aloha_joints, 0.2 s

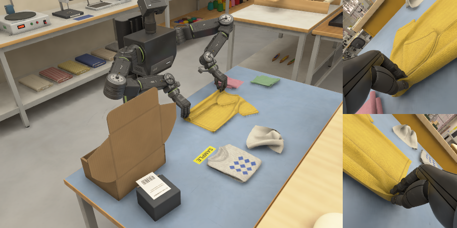R joints 91 58 -111 141 30 -77 95, 432 -166 26, 10 1 -99, 99 0 10, 0, tips 13 30 106, 22 41 105, 3 44 107, -11 39 102, -23 40 92. L joints 110 51 -132 141 31 -70 107, 433 165 26, 10 0 -99, -99 -1 -10, 0, tips 13 -31 105, 19 -42 106, 3 -41 106, -10 -38 102, -23 -39 92. Torso joints 612. Base. Camera 1242 -1188 882, -56 63 -55, 76 65 -4
[1.920, 0.894, -2.295, 2.456, 0.539, -1.226, 1.869, 0.00, 0.013, -0.031, 0.105, 0.019, -0.042, 0.106, 0.003, -0.041, 0.106, -0.010, -0.038, 0.102, -0.023, -0.039, 0.092, 1.591, 1.018, -1.934, 2.459, 0.528, -1.336, 1.660, 0.00, 0.013, 0.030, 0.106, 0.022, 0.041, 0.105, 0.003, 0.044, 0.107, -0.011, 0.039, 0.102, -0.023, 0.040, 0.092, 0.612, 0.000, 0.000, 0.000]

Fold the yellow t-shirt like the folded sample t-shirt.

[1.922, 0.897, -2.296, 2.464, 0.537, -1.231, 1.871, 0.00, 0.015, -0.054, 0.095, 0.016, -0.027, 0.099, 0.004, -0.033, 0.102, -0.010, -0.039, 0.102, -0.023, -0.039, 0.092, 1.592, 1.021, -1.935, 2.466, 0.526, -1.340, 1.662, 0.00, 0.016, 0.057, 0.094, 0.017, 0.031, 0.101, 0.004, 0.035, 0.102, -0.011, 0.039, 0.102, -0.023, 0.041, 0.092, 0.612, -0.023, 0.000, 0.000]
